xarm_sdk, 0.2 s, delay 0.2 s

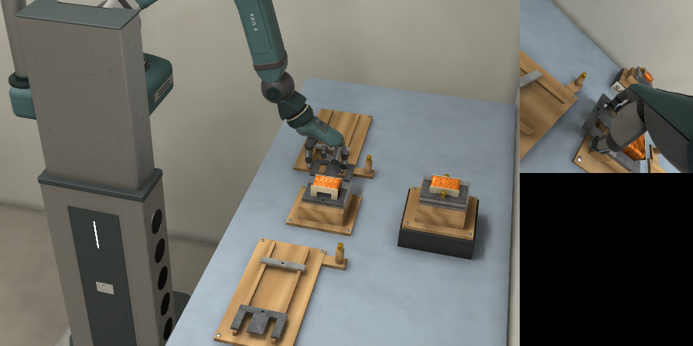R 81 -501 73, 1 -2 -100, -1 -100 2, 39, tips 15 10 124, 15 84 125, 6 44 63. Base. Camera -1383 -782 1082, 79 24 -57, 29 -96 0
arm.set_servo_cartesian([80.5, -501.5, 72.6, 179.0, -0.7, -0.3])
arm.set_gripper_position(341)
arm.move_thumb(14.7, 10.5, 124.5)
arm.move_index(15.1, 83.6, 125.4)
arm.move_middle(6.4, 44.3, 63.0)
base.move(0.0, 0.0, 0.0)

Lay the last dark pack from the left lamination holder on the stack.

arm.set_servo_cartesian([74.2, -502.1, 73.7, 178.9, -0.2, -0.3])
arm.set_gripper_position(204)
arm.move_thumb(15.9, 30.4, 122.4)
arm.move_index(16.1, 65.1, 123.2)
arm.move_middle(6.4, 44.4, 63.0)
base.move(0.1, 0.0, 0.0)
